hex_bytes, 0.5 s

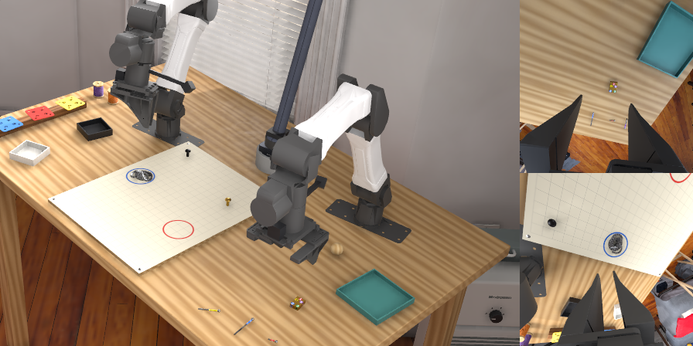R -186 1011 1737, -12 97 -21, -17 -23 -96, 22. L 162 1021 1291, 3 100 0, 79 -2 -61, 75. Camera 1131, 5 55 84, 100 -8 0

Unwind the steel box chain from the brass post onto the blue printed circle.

done
